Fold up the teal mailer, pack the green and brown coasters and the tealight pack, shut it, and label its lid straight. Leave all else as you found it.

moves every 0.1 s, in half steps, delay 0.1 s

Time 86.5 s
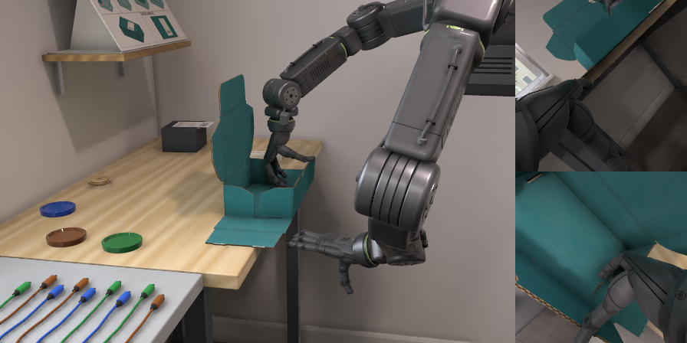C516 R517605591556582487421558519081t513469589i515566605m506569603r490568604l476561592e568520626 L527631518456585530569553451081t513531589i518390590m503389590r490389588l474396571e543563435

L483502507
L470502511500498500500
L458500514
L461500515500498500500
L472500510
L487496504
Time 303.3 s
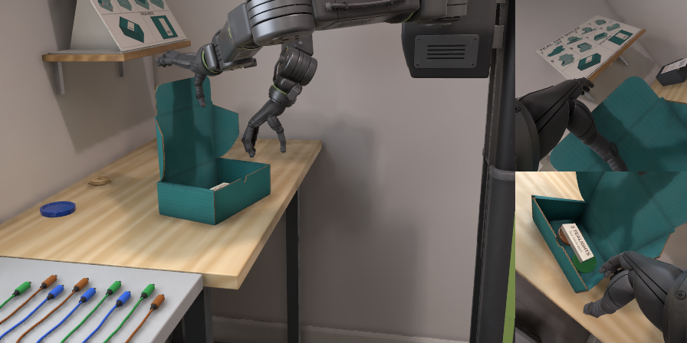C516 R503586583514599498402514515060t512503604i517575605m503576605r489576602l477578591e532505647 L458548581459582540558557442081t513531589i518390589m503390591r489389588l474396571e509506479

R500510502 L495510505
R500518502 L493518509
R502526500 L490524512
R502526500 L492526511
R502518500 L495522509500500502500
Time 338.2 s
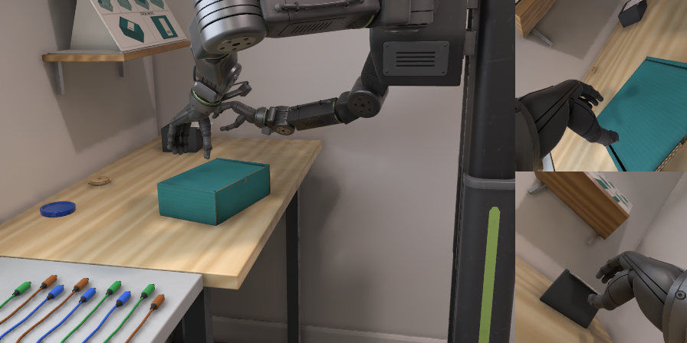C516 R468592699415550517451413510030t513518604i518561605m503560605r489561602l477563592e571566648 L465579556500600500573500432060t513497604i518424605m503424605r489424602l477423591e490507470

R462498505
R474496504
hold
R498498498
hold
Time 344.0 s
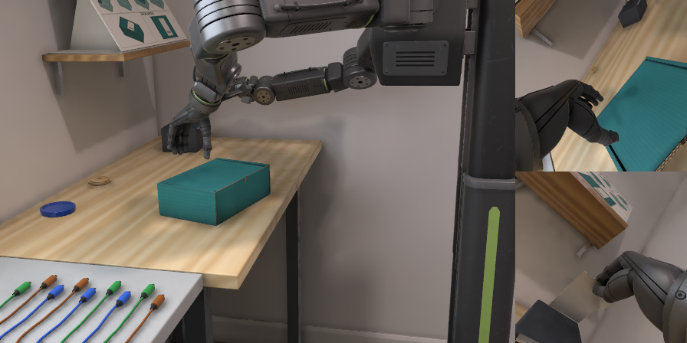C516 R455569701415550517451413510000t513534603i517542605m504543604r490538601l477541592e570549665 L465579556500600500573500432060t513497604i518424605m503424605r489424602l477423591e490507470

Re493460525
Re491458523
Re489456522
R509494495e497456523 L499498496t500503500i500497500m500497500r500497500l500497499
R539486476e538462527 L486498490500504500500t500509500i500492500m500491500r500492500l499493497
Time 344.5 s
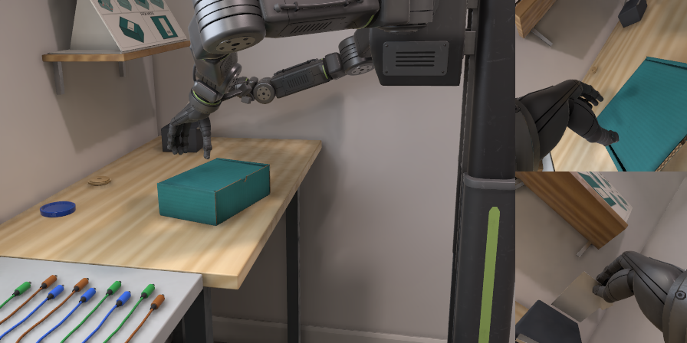C516 R455569701415550517451413510000t513534603i517542605m503543603r490538601l477541592e569540671 L465579556500600500573500432060t513497604i518424605m503424605r489424602l477423591e490507470

R560480451502498498500 L473496483498508498500t500513499i500488499m500486500r500487500l499490495
R545484415 L465494479498510498500i500490499m500489500
R511488389500496500500 L463494479496510499500
R481496373500496502500 L461496477496510499500
R470498371 L461498477495512497500t500501500
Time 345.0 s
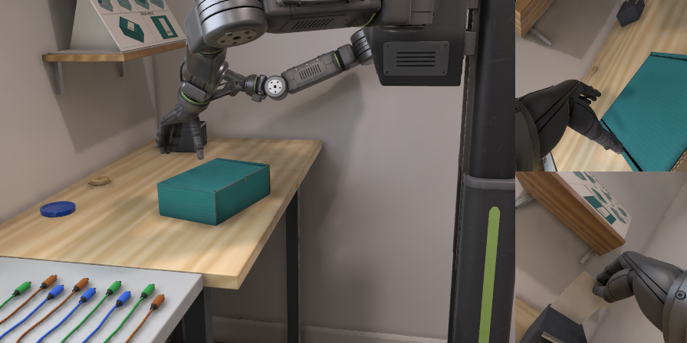C516 R463566691415550517450414509000t513534603i517542605m503543603r490538601l477541592e579535675 L460578554501600499570499428081t513509604i518411604m503411605r489411602l476414587e491505469

R468498371502496500500e477534479 L461496477497512496500
R470496373502494500500 L463494479498510498500
R472496373 L463494479498510498500
R472498373 L463494479496510499500
R470498373500496500500 L463496479496512499500
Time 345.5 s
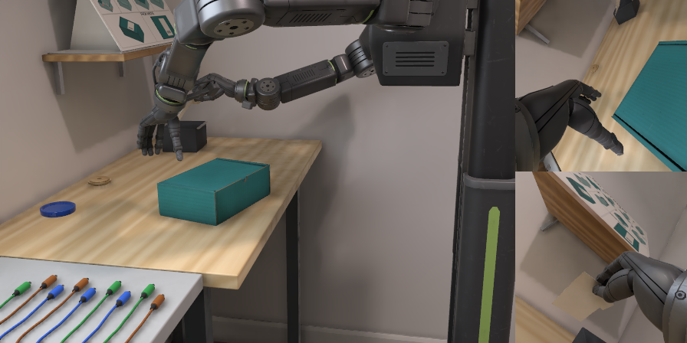C516 R455566660415550515450413507000t513534603i517542605m503543603r490538601l477541592e574544670 L450577549503600496563495422081t512511603i518412605m503410605r489410602l476413586e490501469

R470498373 L463496479496512499500
R470498373502494500500 L463496479496510499500
R471498375 L463496479498510498500
R471498375502496500500 L463496479498510498500
R473498375500496500500e439530440 L463496479496512499500e494508513
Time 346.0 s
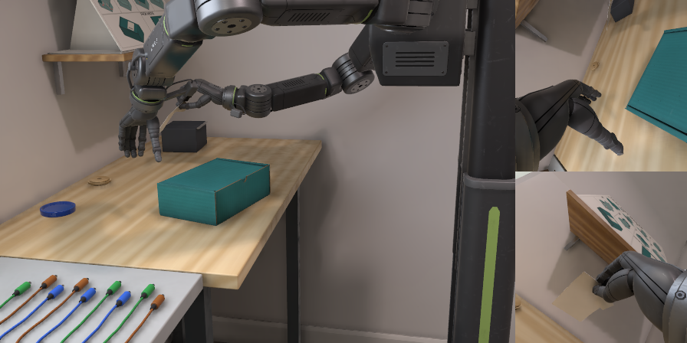C516 R448566632414550513450413505000t513534603i517542605m503543603r490538601l477541592e564553660 L441577544504600492556491417081t513511603i518412605m503410605r489410602l476413586e490501471

R473500375500496500500 L463494479496512499500
R471498377500496500500 L463494479496510499500
R471498377500496500500 L463496481496510499500
R471498375500496500500 L465496481495510497500
R473498375502496500500 L463496481496510499500
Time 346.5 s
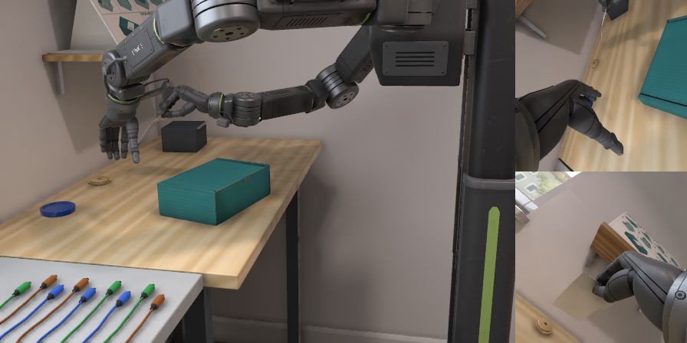C516 R441566604414550511450414504000t513534603i517542605m503543603r490538601l477541592e550560645 L432576539505599489548488413081t513511603i518412605m503410605r489410602l476413586e489504473

R473498375502496500500 L463496479498510498500
R473498377500496500500e442496413 L463494479498512498500
R473500377500496500500e441488411 L465496481496512499500
R471498377500496500500 L463494481496510499500
R474498386502496500500 L468496484496510499500
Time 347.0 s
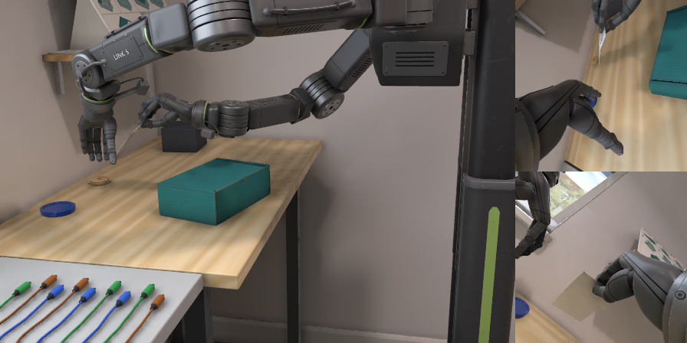C516 R434566579414550509450413502000t513534603i517542605m503543603r490538601l477541592e538561625 L424575535506599487541485410081t513511603i518412605m503410605r489410602l476413586e487508478

R485496423 L478496489
hold
hold
hold
hold
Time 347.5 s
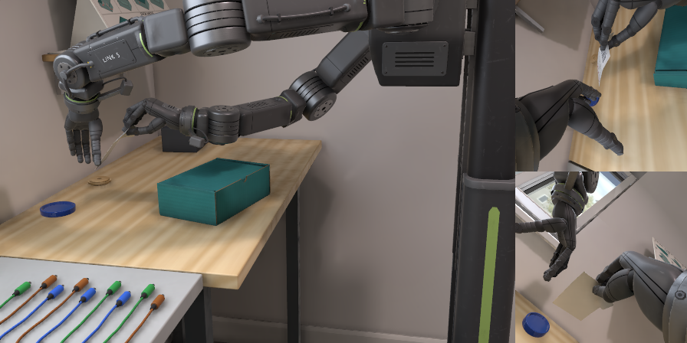C516 R430566560414550508450414500000t513534603i517542605m503543603r490538601l477541592e532560612 L419575532507599484536483408081t513511603i518412605m503410605r489410602l476413586e486510483

hold
hold
hold
R503500504
hold
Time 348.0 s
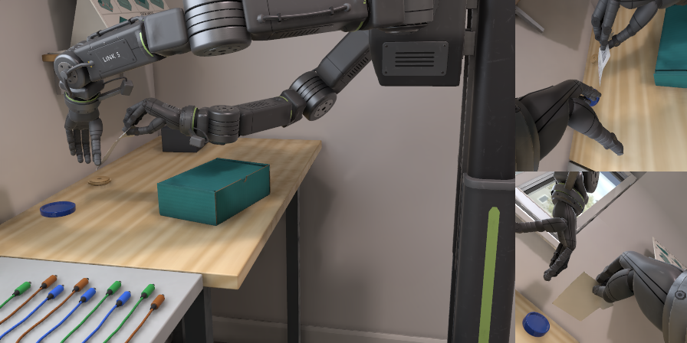C516 R430566560414550508450414500000t513534603i517542605m503543603r490538601l477541592e533560612 L419575532507599484536483408081t513511603i518412605m503410605r489410602l476413586e486510483

hold
R502498502
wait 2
B497502497
B489507488
B479515475
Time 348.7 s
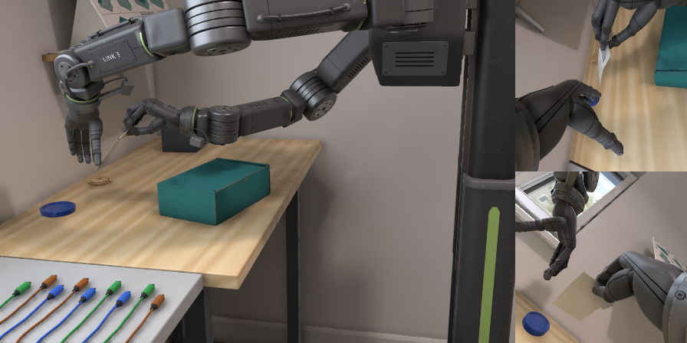C516 R430567561414550508450414500000t513534603i517542605m503543603r490538601l477541592e533560612 L419575532507598484536483408081t513511603i518412605m503410605r489410602l476413586e486510483

B469522463
B461529454
B454533447
B451536442
B449538440
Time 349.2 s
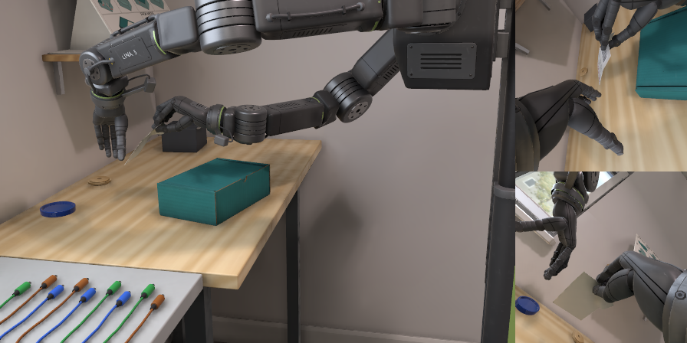C516 R447566566416550521450414508000t513534603i517542605m503543603r490538601l477541592e556560602 L432575540504599483522483404081t513511603i518412605m503410605r489410602l476413586e491509481

B450538441
B453535445
B459531451
B466525459
B474518470
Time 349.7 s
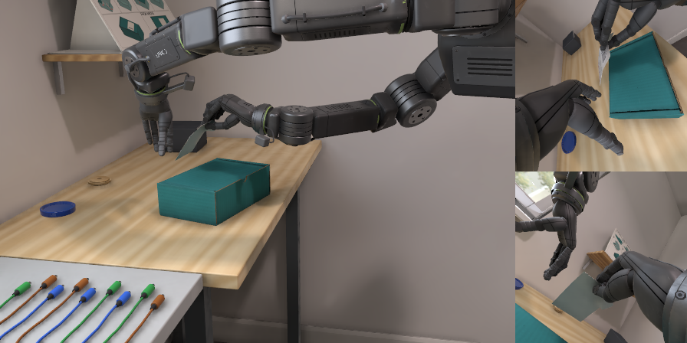C516 R473566570422550538453414518000t513534603i517542605m503543603r490538601l477541592e587559582 L452575547501599483501483401081t513511603i518412605m503410605r489410602l476413586e498510478

B484511482
hold
hold
hold
hold
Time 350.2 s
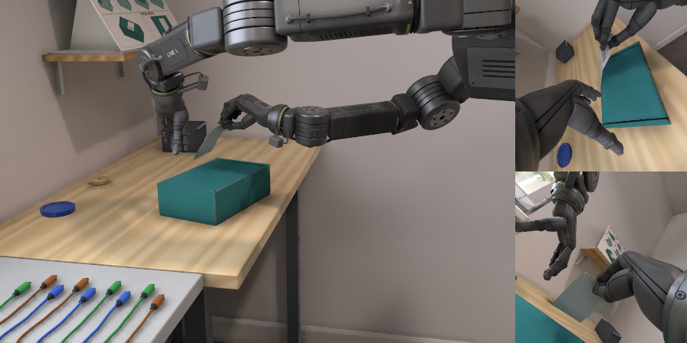C516 R480567570425550543454414521000t513534603i517542605m503543603r490538601l477541592e595559575 L458575549500599483495483402081t513511603i518412605m503410605r489410602l476413586e499510477

hold
hold
hold
hold
hold
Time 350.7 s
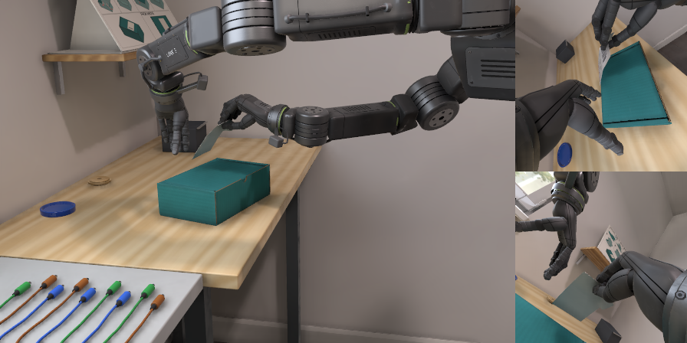C516 R480567570425550543454414521000t513534603i517542605m503543603r490538601l477541592e595560575 L458575549499599483495483402081t513511603i518412605m503410605r489410602l476413586e499510477

hold
hold
R508520495500498500500 L509502504
R512540493498496501500 L512506509
R512552493 L516510511
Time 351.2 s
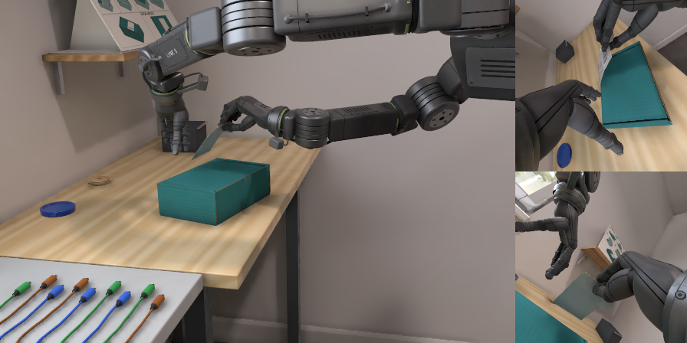C516 R480569570424550542454414520000t513534603i517542605m503543603r490538601l477541592e595560575 L458576549500599483495483402081t513511603i518412605m503410605r489410602l476413586e499510477

R511546495 L516510511500498500500
R513540494 L516512511
R515536493 L516512511
R518532491 L515510512
R518528491 L514510510
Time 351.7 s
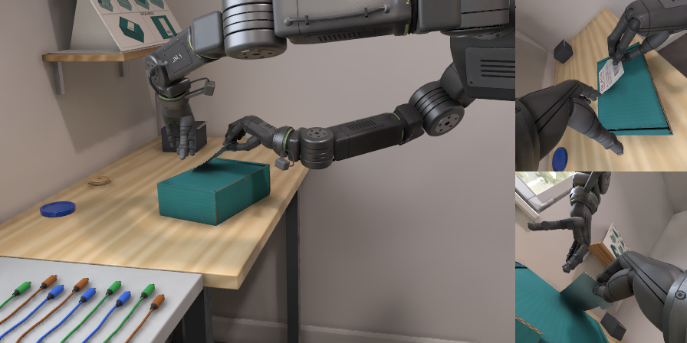C516 R482578568424550541454414520000t513534603i517542605m503543603r490538601l477541592e597562573 L461578551500599483496483402081t513511603i518412605m503410605r489410602l476413586e500511478

R515518493 L511506507499498503500
hold
hold
hold
hold
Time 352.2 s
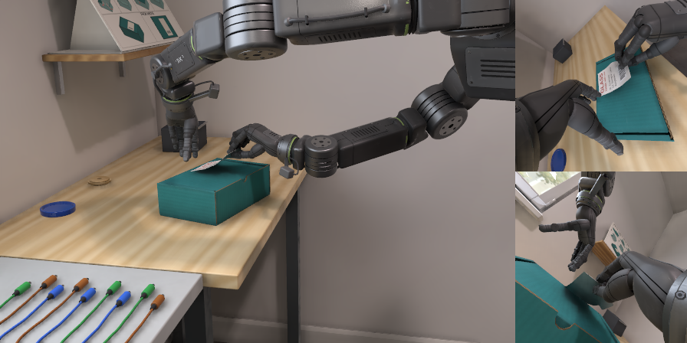C516 R485582567424550541454414520000t513534603i517542605m503543603r490538601l477541592e598564572 L462580553499598483497483402081t513511603i518412605m503410605r489410602l476413586e500511478

R503498501
hold
L506496501
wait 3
R504498495497504502500
R504498488493506504500
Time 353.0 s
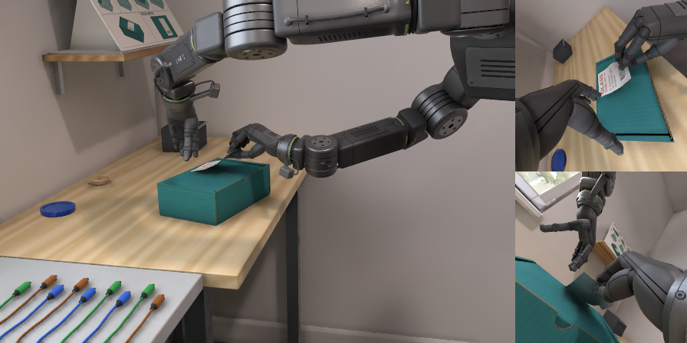C516 R485582567424550541454414520000t513534603i517542605m503543603r490538601l477541592e598564572 L463580553499598483497483402081t513511603i518412605m503410605r489410602l476413586e500511478

hold
hold
hold
hold
R504510500 L513508518
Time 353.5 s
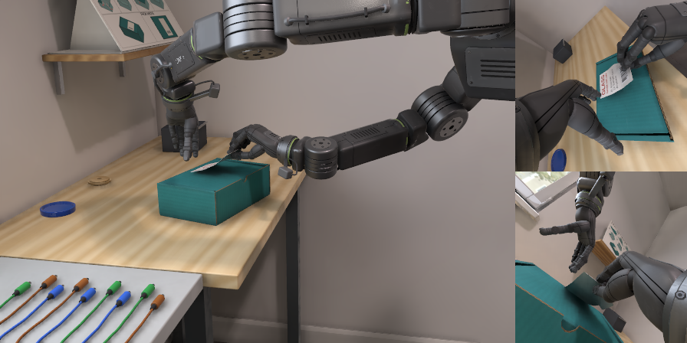C516 R485582565424550541456413524000t513534603i517542605m503543603r490538601l477541592e598564569 L463580553499598483497483402081t513511603i518412605m503410605r489410602l476413586e500511478

R506520499 L524520535
R508526497e491496496 L534528547
R506526499e490492499 L532530548
R504518500e490492499 L523528533500500500500
Re494496499 L514528515
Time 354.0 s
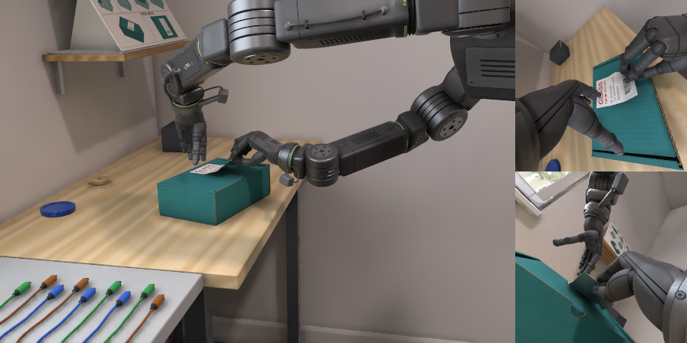C516 R485586565424550541456413524000t513534603i517542605m503543603r490538601l477541592e597564569 L467584560499598482497482402081t513511603i518412605m503410605r489410602l476413586e501514485

L510524501
L510520494
L518512491
L523504488
L528504485
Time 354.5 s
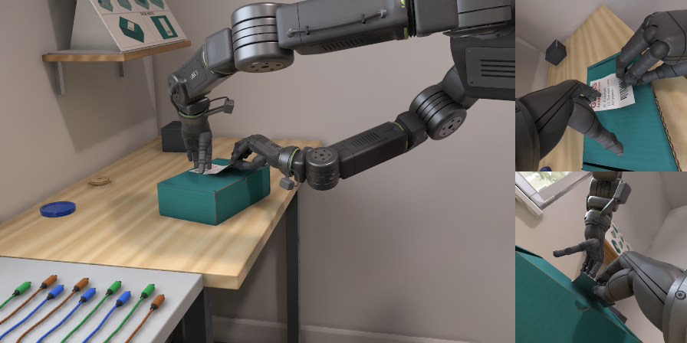C516 R485588565424550541456413524000t513534604i517542605m503543603r489539602l477541592e597564569 L469589562499599483497483401081t513511603i518412605m503410605r489410602l476413586e502517486

L528504485
Rr501498499 L520502487m501502501
Lm502503501
L507502496
Le501498509
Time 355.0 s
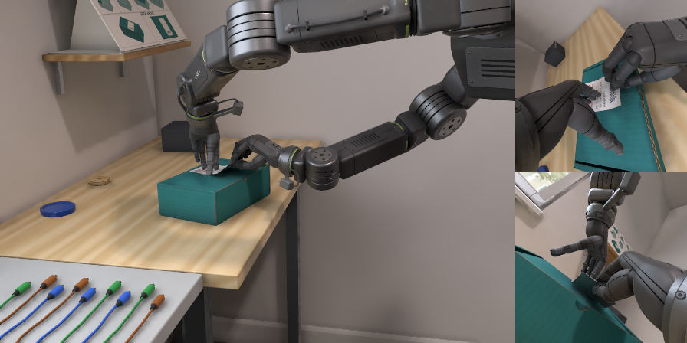C516 R485588565424550541456413524000t513534604i517542605m503543603r490539602l477541592e596564569 L473589559499599484498484401081t513511603i517411604m502408605r489410602l476413586e501515481

Lm502504501
L505502497497502499500
Lm503505501
Li501499500m503505502
R503496501497500499500t501507498i500493497m500498499r500499499 Li501498500
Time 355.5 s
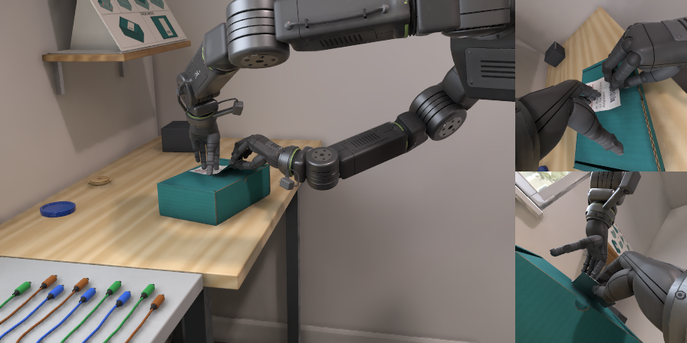C516 R485588565424550541456414524000t513534604i517542605m503543603r490539602l477541592e597564569 L473589559499599484497484401081t513511603i517411604m503409605r489410602l476413586e501514481

R496490505493502488500t500502499i500498499m500499499 Lm502505502
R491486508484502475500t500499500i500501500m500501500r500501500l500501500
R488486507481500465500t500499500i500502500m500502500r500502500l500502500 Li500499500m502506501
R493490504477498463500t500498500i500502500m500502500r500502500l500503500 Li500499500
R497494502477498463500t500498500i500503500m500503500r500503500l500503500
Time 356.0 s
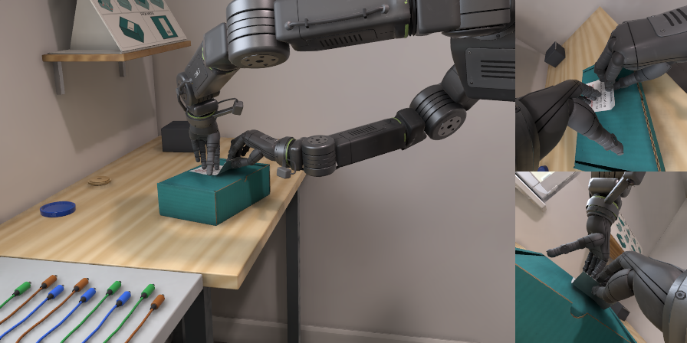C516 R484586566432562538446422531000t513532604i518543605m503544603r490540601l477541592e597564570 L473589559499599484497484401081t513511603i518411604m503409605r489410602l476413586e501514481

R500498500481500465500t500494500i499507500m500506501r500508501l500506500
R507498496487500475500t500487500i500513500m500511501r500518501l499515500
R514500492t500486500i500512500m500510502r500515501l500515500
R520498490497500495500t500488499m500507501r500509500l500510500 Lm500503501
R522498491m500504501r500503500l500505499 Lm499500500
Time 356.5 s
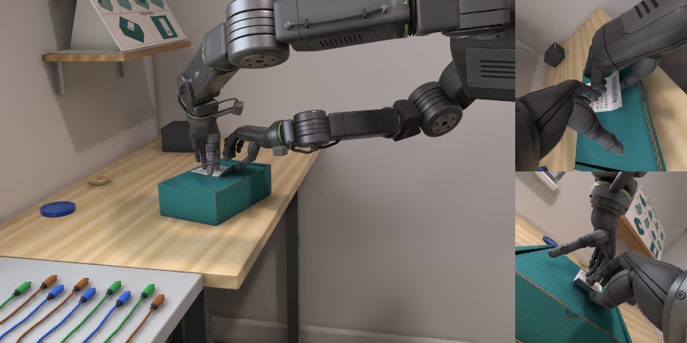C516 R484587565447580528430440540022t513520604i518555605m503554604r490555602l477555592e595562571 L474589559499599484497484401081t513511603i518412604m506414606r489410602l476413586e501514481

R524492490500500500500 Lm499498500
R528486488502500503500t499497500r500501500e516506511 Lm498496500
R537470479505500508500t498498501e522508512 Lm498495500
R544460475506500513500t498500501 Lm498494500
R535466481 Lm497494500
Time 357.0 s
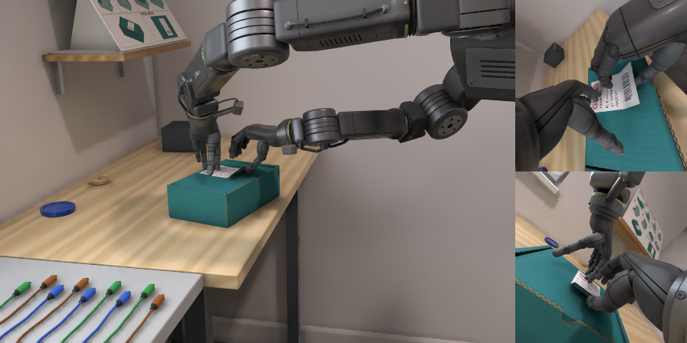C516 R489585563447579529431439539031t513514604i518558605m503558605r490558602l477560591e599564572 L474589559499599484496484401081t513511603i518412604m507415605r489410602l476413586e501514481

Rt500505500 Lm497494500
Rt501506500 Lm496495500
R501500502 Lm496494500
Lm496494500
L502506499m496494500
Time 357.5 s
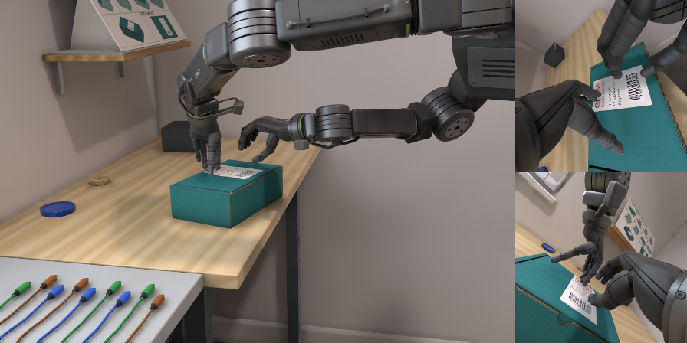C516 R494581560443577530433436538026t513519604i518558605m503558605r490558602l477560591e602566573 L474589559499599484497484401081t513511603i518412604m504412605r489410602l476413586e501514481

hold
R502498503 L503506498m497494499
R510492515 L510506494
R521484530 L520506487
R529480539 L530506484
R533476541 L534506483m500497500
